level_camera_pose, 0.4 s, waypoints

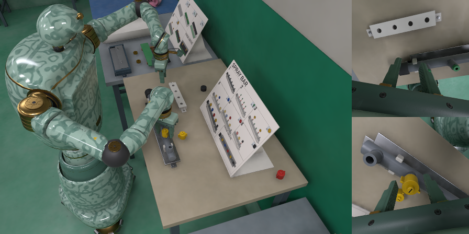R -75 941 810, 0 100 0, -90 0 44, 52. L -88 869 1098, 0 100 0, -14 0 -99, 36. Base. Camera 1023, -2 72 69, 100 3 0
R481735453500600500410500544052 L478717525500600500486500401036 B500500500

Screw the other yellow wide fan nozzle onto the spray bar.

R481727450500600500410500544052 L480717517500600501486501401056
